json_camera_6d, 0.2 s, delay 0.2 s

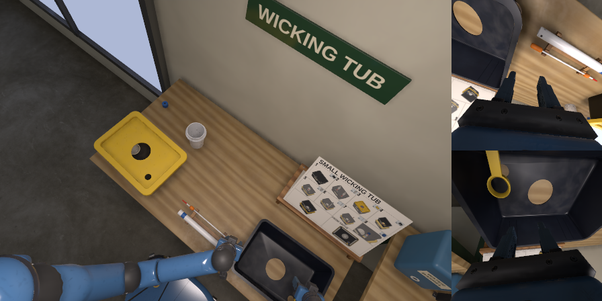R 302 531 1059, 3 3 100, -91 -41 4, 46. L 32 382 1105, 19 8 98, -91 -35 21, 46. Base. Camera 2045, 6 -40 -91
{"right": {"position": [0.302, 0.531, 1.059], "rotation": [-0.409, 0.913, -0.012, -0.912, -0.408, 0.036], "gripper": 0.046}, "left": {"position": [0.032, 0.382, 1.105], "rotation": [-0.357, 0.934, -0.007, -0.914, -0.348, 0.208], "gripper": 0.046}, "base": [0.000, 0.000, 0.000]}

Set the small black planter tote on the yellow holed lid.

{"right": {"position": [0.363, 0.587, 1.042], "rotation": [-0.557, 0.829, 0.043, -0.827, -0.559, 0.063], "gripper": 0.046}, "left": {"position": [0.068, 0.391, 1.104], "rotation": [-0.480, 0.877, 0.033, -0.837, -0.469, 0.283], "gripper": 0.046}, "base": [0.000, 0.000, 0.000]}
